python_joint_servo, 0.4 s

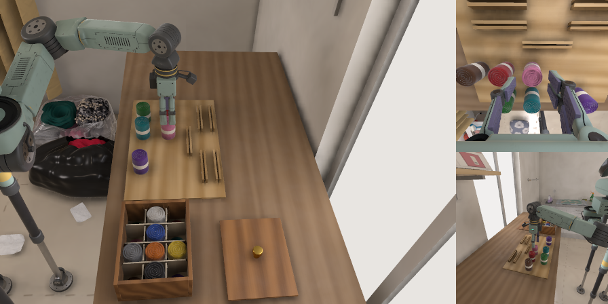R joints -89 102 75 110 73 99 -24, 602 238 107, 0 0 -100, 0 -100 0, 60. Torso joints 581. Base. Camera 627 -675 887, 13 68 -72, 99 -10 8
arm.servo_j([-1.557, 1.783, 1.312, 1.919, 1.279, 1.734, -0.416])
arm.gripper.move(0.060)
torso.move(0.581)
base.move(0.000, 0.000, 0.000)

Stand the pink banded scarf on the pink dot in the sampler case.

arm.servo_j([-1.563, 1.757, 1.347, 1.944, 1.313, 1.705, -0.421])
arm.gripper.move(0.038)
